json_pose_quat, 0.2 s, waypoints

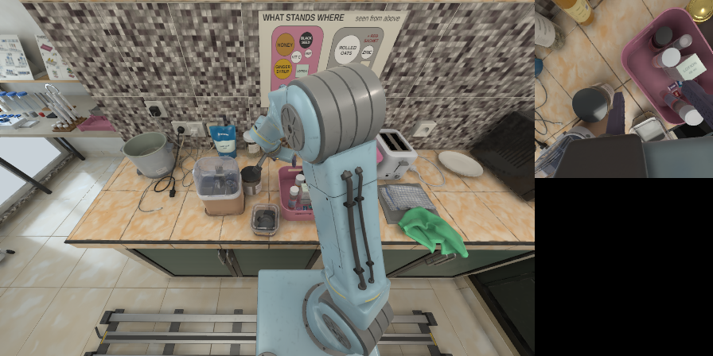R 546 151 1074, 39 -20 -90, -43 -90 1, 72. Base. Head 0 49. Camera 18 185 1558, 66 0 -75, 0 -100 0
{"arm": {"position": [0.546, 0.151, 1.074], "rotation": [0.054, 0.951, -0.216, 0.216], "gripper": 0.072}, "base": [0.000, 0.000, 0.000], "head": [0.000, 0.849]}

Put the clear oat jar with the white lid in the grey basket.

{"arm": {"position": [0.600, 0.183, 1.072], "rotation": [0.033, 0.964, -0.132, 0.228]}}
